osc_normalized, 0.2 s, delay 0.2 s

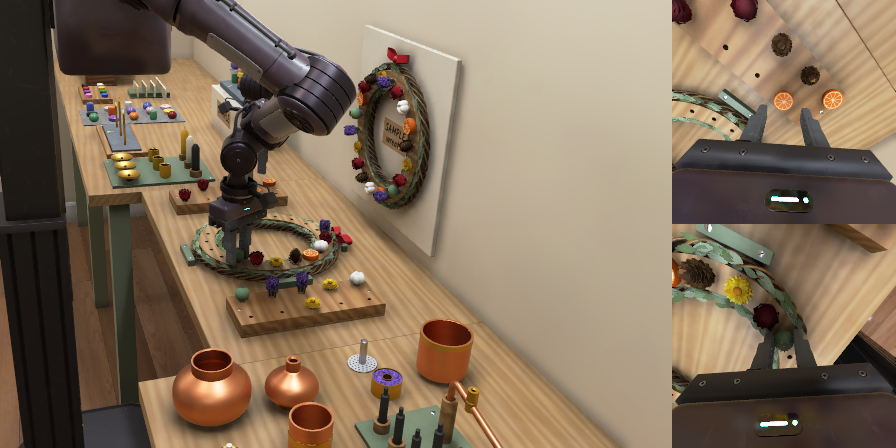R 252 -86 40, 0 0 -100, -87 -49 0, 25. L 382 248 87, 0 0 -100, 77 64 0, 44. Base. Camera -73 -1307 664, 37 84 -40, 93 -37 7

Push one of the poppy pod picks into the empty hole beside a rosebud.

[0.000, 0.000, -0.007, 0.000, 0.000, 0.000, 1.00, 0.000, 0.000, 0.000, 0.000, 0.000, 0.000, 0.20, 0.000, 0.000, 0.000]
